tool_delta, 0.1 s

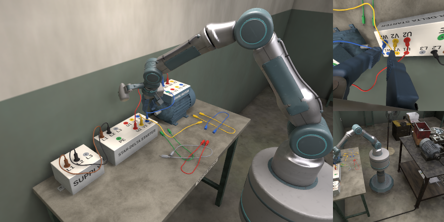R -75 542 918, -15 91 39, -91 3 -42, 19. Base. Camera 731, 2 52 86, 100 -4 0

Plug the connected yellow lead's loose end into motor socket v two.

R503453491508511480508 B500500500
